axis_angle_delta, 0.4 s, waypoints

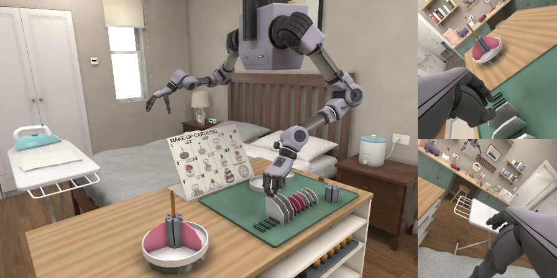R 438 -412 345, 19 2 -98, 98 -7 19, 96, tips 15 -12 123, 26 105 124, 5 106 125, -16 106 122, -40 102 103. L 207 337 126, 0 0 -100, -97 -25 0, 12, tips 15 -34 124, 22 -61 126, 5 -60 125, -11 -40 66, -27 -38 60. Base. Camera 787 1144 603, -37 -89 -26, -92 39 -4

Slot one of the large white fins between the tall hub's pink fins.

right position: 0.0 0.0 0.0; rotation: -0.24 0.50 0.83 0.2
left position: 0.2 0.0 -4.1; rotation: -0.61 0.79 -0.11 0.2; thumb: 0.0 0.0 0.0; index: 0.0 0.1 0.0; middle: 0.0 0.0 0.0; ring: 0.0 -0.1 -0.1; little: 0.0 0.0 0.0
base: 0.0 0.0 0.0
